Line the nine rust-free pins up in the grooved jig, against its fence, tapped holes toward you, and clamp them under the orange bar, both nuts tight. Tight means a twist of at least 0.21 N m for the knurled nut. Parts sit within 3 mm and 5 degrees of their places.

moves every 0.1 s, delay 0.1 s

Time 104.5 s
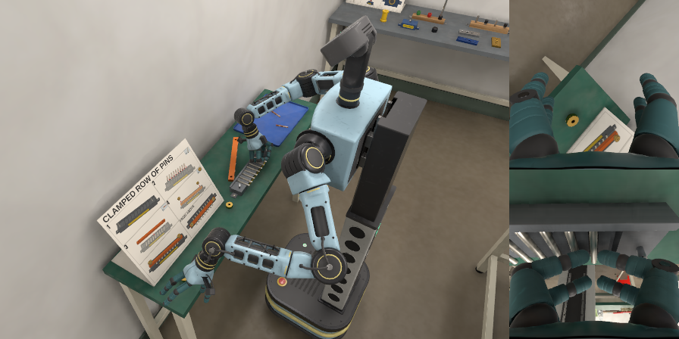C546 R514773530540589478547500588008t519488609i519512609m481512609r481488609e559705573 L449760372454584471421446470112t519566631i519434631m481434631r481566631e549713371

R501495500
R501488501500499500500
R502480507500496500500e499488507
R503474516500491500500
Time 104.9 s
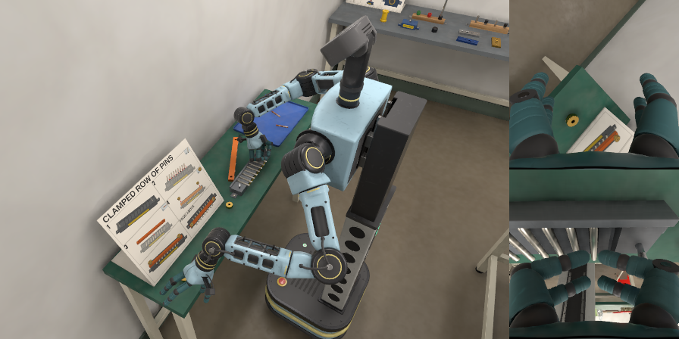C546 R514771530540589479547500588008t519488609i519512609m481512609r481488609e559704573 L449760372454584471421446470112t519566631i519434631m481434631r481566631e549713371

R504475532501482502500
R505480547501473503500
R507486558502467506500
R508490563501464507500
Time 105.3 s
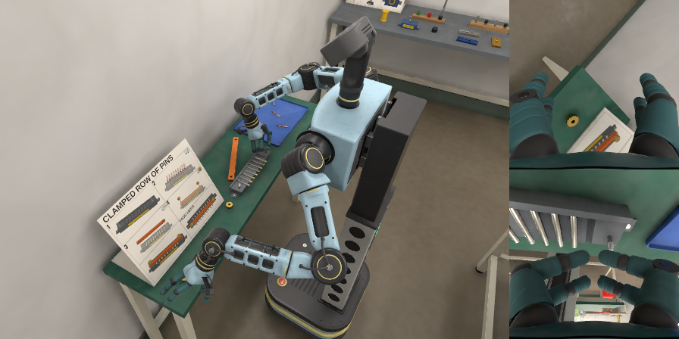C546 R515764542541591490524500597008t519488609i519512609m481512609r481488609e561698578 L449760372454584471421446470112t519566631i519434631m481434631r481566631e549713371

R509494565501462508500
R509495566500462507500
R508497567500462505500e524483518
R508498567500461502500e521483515
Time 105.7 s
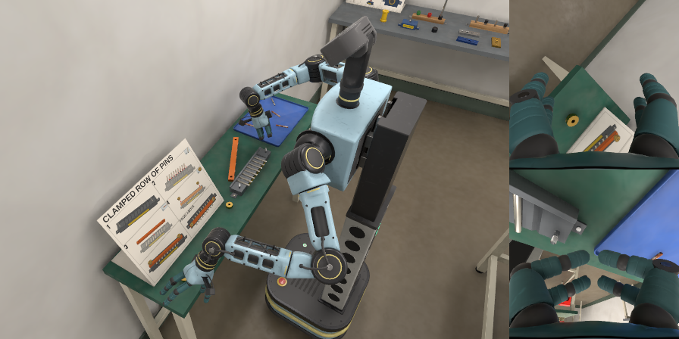C546 R517762563534594505483501599008t519488609i519512609m481512609r481488609e569693585 L449760372454584471421446470112t519566631i519434631m481434631r481566631e549713371

R508499566502461498500
R508500566504461495500
R507500565506462492500
R507501564508463491500
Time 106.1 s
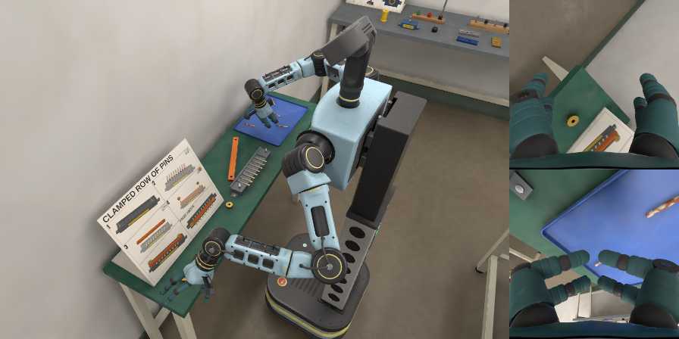C546 R519762582531593519448500586008t519488609i519512609m481512609r481488609e573689587 L449760372454584471421446470112t519566631i519434631m481434631r481566631e549713371

R508502564509463491500
R508503565509462493500
R509504566508462495500e521490509
R509504566506462497500
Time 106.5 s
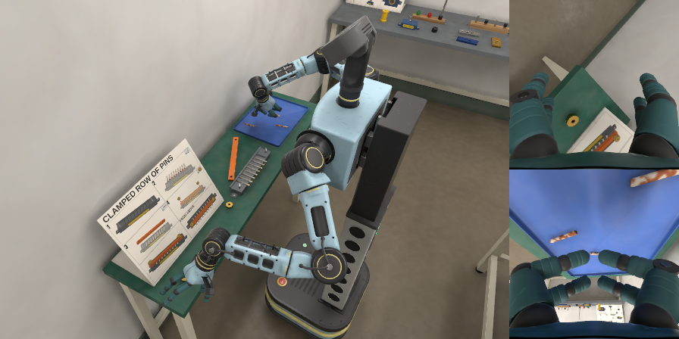C546 R522763603528588539419500558008t519488609i519512609m481512609r481488609e577687589 L449760372454584471421446470112t519566631i519434631m481434631r481566631e549713371

R509505566503461499500
R509506567500461500500
R509508567497461501500
R509509567495462501500
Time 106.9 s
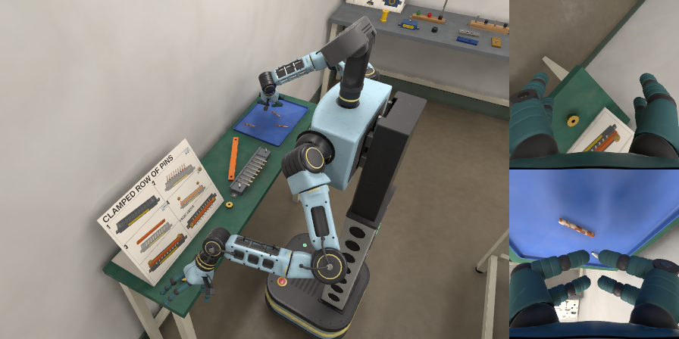C546 R524765627508587549401501515008t519488609i519512609m481512609r481488609e588684592 L450760372454584471421446470112t519566631i519434631m481434631r481566631e549713371

R509511563495464501500
R508512556497468501500
R506512542499476502500
R504511528500484502500
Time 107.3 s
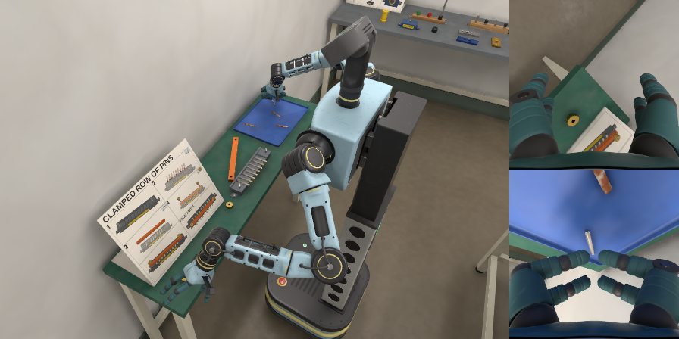C546 R527769643493589545402501483008t519488609i519512609m481512609r481488609e593685593 L450760372454584471421446470112t519566631i519434631m481434631r481566631e549713371

R503507515
R501504507500496501500
hold
hold
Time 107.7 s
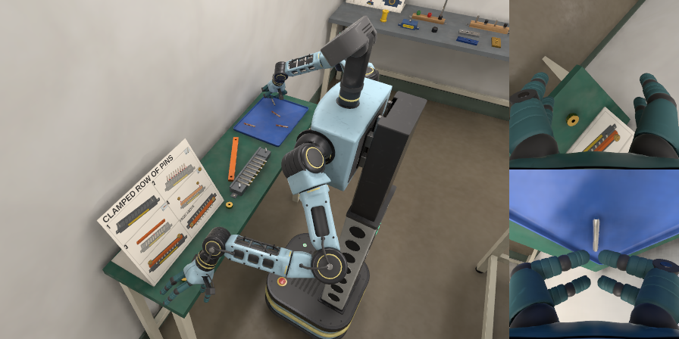C546 R527771649487589544404500472008t519488609i519512609m481512609r481488609e594686593 L450760372454584471421446470112t519566631i519434631m481434631r481566631e549713371

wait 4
R501500498
R500500498
hold
hold
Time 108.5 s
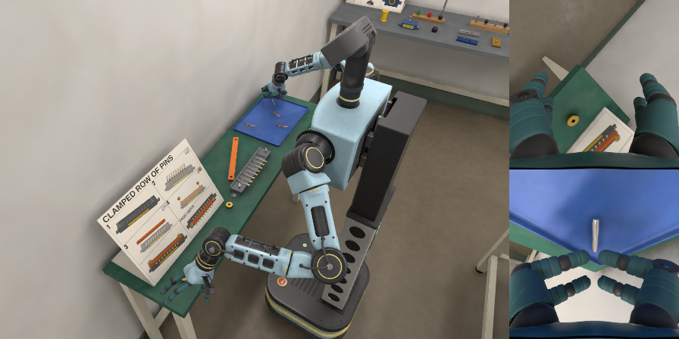C546 R527771648487589544404500472008t519488609i519512609m481512609r481488609e594686593 L450760372454584471421446470112t519566631i519434631m481434631r481566631e549713371

hold
R500510500500501500500e491502499
R499520500
R498523501
R499519501500501500500
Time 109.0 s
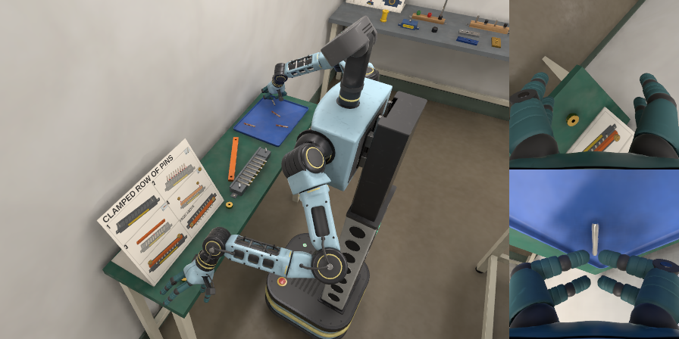C546 R527775648488589543404500473008t519488609i519512609m481512609r481488609e591688592 L450760372454584471421446470112t519566631i519434631m481434631r481566631e549713371

hold
hold
hold
hold
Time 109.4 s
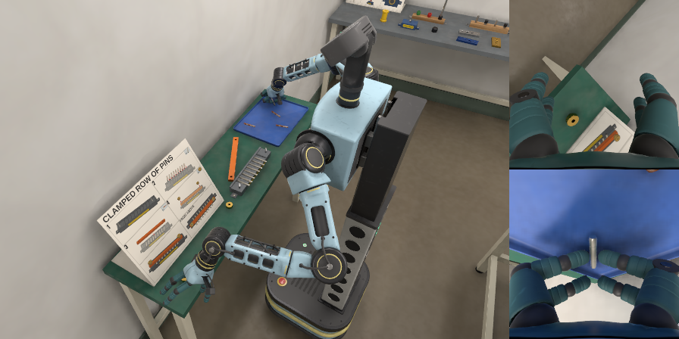C546 R526779649488589543404500474008t519488609i519512609m481512609r481488609e589689592 L449760372454584471421446470112t519566631i519434631m481434631r481566631e549713371

Rt500505500i500495500m500495500r500505500
hold
Rt500505500i500495500m500495500r500505500
Rt500505500i500495500m500495500r500505500
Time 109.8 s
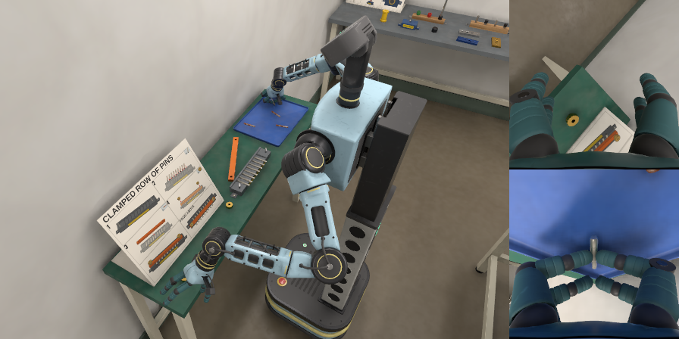C546 R526779649488589543404500474001t519492609i519509609m481508609r481492609e589690591 L450760372454584471421446470112t519566631i519434631m481434631r481566631e549713371

Rt500501499i500498498m500498499r500502498
Rt500502498i500496496m500497497r500503497
Rm500498497
Rt500504498i500495497m500496497r500505497
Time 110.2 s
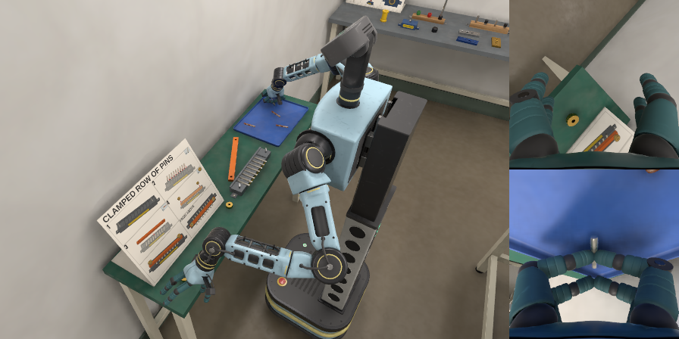C546 R526779649488589543404500474000t519493609i519508609m481506608r481493608e589689591 L450760372454584471421446470112t519566631i519434631m481434631r481566631e549713371

Ri500494497m500495497
R501497499t500504498
R501494498501501500500t500504497i500493496r500505497
R500490494501503500500t500504497
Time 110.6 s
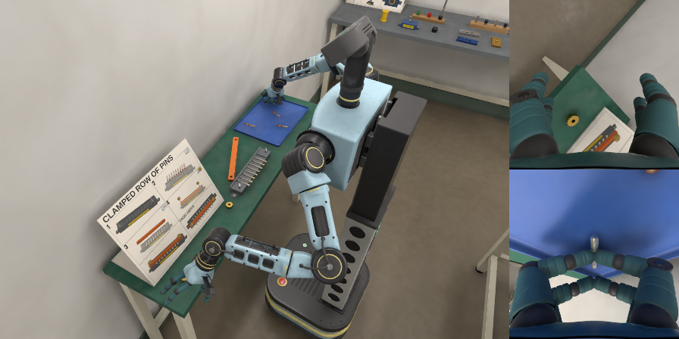C546 R526778649488589544403500474000t519493609i519508610m481506608r481494608e589689592 L450760372454584471421446470112t519566631i519434631m481434631r481566631e549713371

R499486488500507500500
R498484481500511500500
R498484475500515500500
R498485471500517500500t500505497i500493495m500494497
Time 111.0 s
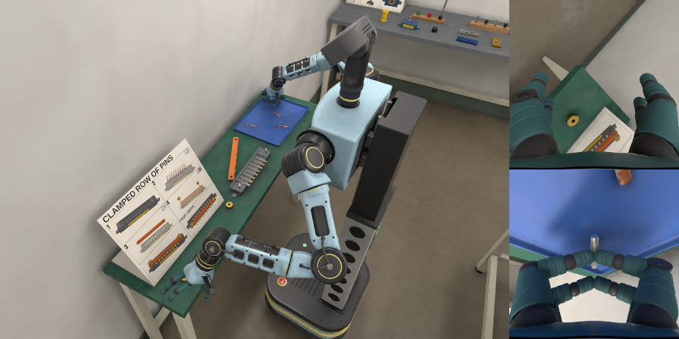C546 R526775645491589545402500481000t519493609i519508610m481506608r481494608e591687592 L450760372454584471421446470112t519566631i519434631m481434631r481566631e549713371

R497486469500518500500t500506496i500491494m500493496r500507496
R497488468500519500500i500490493m500492495r500508495
R497489467500519500500t500507495i500489492m500492494r500509494
R497490467500519500500t500507494i500488490m500491492r500510492
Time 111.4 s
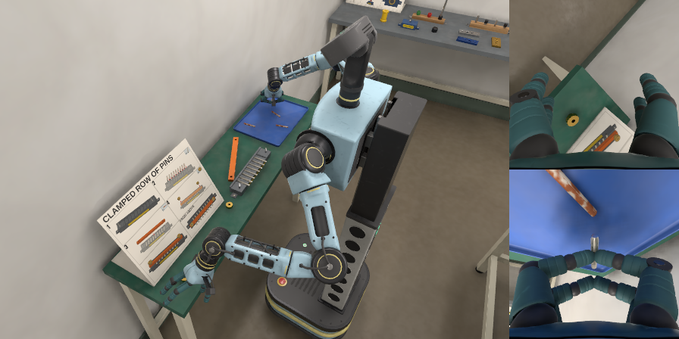C546 R525770634501589546400499503000t519493609i519508610m481505609r481494609e590686592 L450760372454584471421446470112t519566631i519434631m481434631r481566631e549713371

R498491467500519499500t500508494m500490492
R498491467500519499500e486497498
R498492467500519499500e484497497
R497493468500519500500
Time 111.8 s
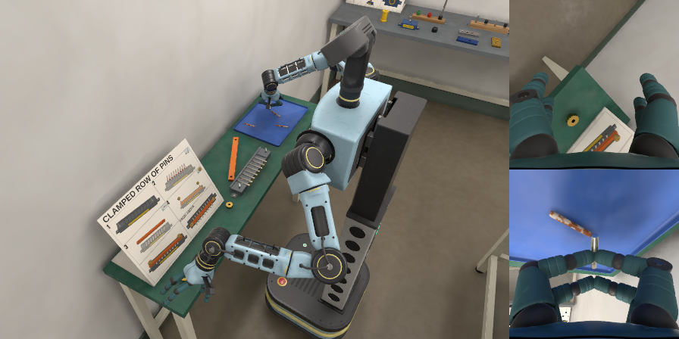C546 R524768625510589545402500521000t519493609i519508610m481505608r481495609e588685592 L450760372454584471421446470112t519566631i519434631m481434631r481566631e549713371

R497493468500519500500
R497494468500519500500
R498494467500519500500
R498494467500519500500t500507495i500489491m500491493r500509493
